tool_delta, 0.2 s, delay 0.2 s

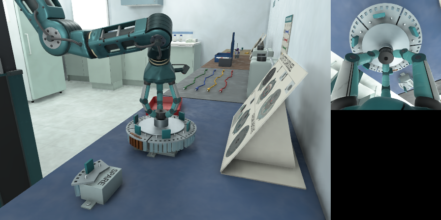R -17 241 685, 0 100 -1, 2 -1 -100, 33, tips 0 -26 151, 24 14 151, -18 10 151. Camera 350, 0 33 95, 100 0 0

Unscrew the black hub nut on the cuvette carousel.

R501497499500500531507t500495500i504502501m494504500
